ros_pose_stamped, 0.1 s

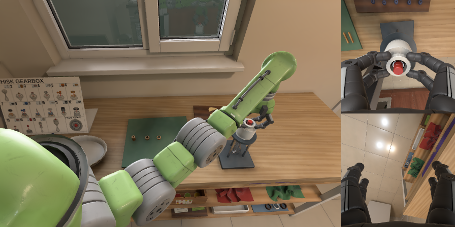R 474 -426 185, 0 0 -100, 64 77 0, 126, tips 18 -74 147, 18 74 147, -18 74 147, -18 -74 147. L 614 -37 226, 0 -1 -100, 41 -91 1, 24, tips 18 21 130, 18 -19 130, -18 -22 130, -18 23 130. Base. Head 28 46. Camera 106 35 718, 61 33 -72, 47 -88 0
right_pose: {position: {x: 0.4737, y: -0.4263, z: 0.1848}, orientation: {x: 0.341, y: 0.940, z: 0.000, w: 0.000}}
right_gripper: {position: 0.1261}
right_thumb: {thumb_x: 0.0184, thumb_y: -0.0738, thumb_z: 0.1467}
right_index: {index_x: 0.0184, index_y: 0.0737, index_z: 0.1467}
right_middle: {middle_x: -0.0184, middle_y: 0.0737, middle_z: 0.1467}
right_ring: {ring_x: -0.0184, ring_y: -0.0737, ring_z: 0.1467}
left_pose: {position: {x: 0.6144, y: -0.0374, z: 0.2257}, orientation: {x: 0.977, y: 0.212, z: 0.000, w: 0.003}}
left_gripper: {position: 0.0241}
left_thumb: {thumb_x: 0.0183, thumb_y: 0.0207, thumb_z: 0.1301}
left_index: {index_x: 0.0184, index_y: -0.0193, index_z: 0.1300}
left_middle: {middle_x: -0.0184, middle_y: -0.0223, middle_z: 0.1299}
left_ring: {ring_x: -0.0184, ring_y: 0.0227, ring_z: 0.1301}
base: {forward: 0.0000, left: 0.0000, turn_left: 0.000}
head: {pan: 0.489, tilt: 0.799}

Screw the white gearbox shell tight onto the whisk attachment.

right_pose: {position: {x: 0.4733, y: -0.4262, z: 0.1850}, orientation: {x: 0.341, y: 0.940, z: 0.000, w: 0.000}}
left_pose: {position: {x: 0.6128, y: -0.0369, z: 0.2218}, orientation: {x: 0.979, y: 0.202, z: -0.002, w: 0.002}}
left_gripper: {position: 0.0095}
left_thumb: {thumb_x: 0.0182, thumb_y: 0.0133, thumb_z: 0.1268}
left_index: {index_x: 0.0184, index_y: -0.0075, index_z: 0.1248}
left_middle: {middle_x: -0.0184, middle_y: -0.0123, middle_z: 0.1258}
left_ring: {ring_x: -0.0184, ring_y: 0.0101, ring_z: 0.1248}
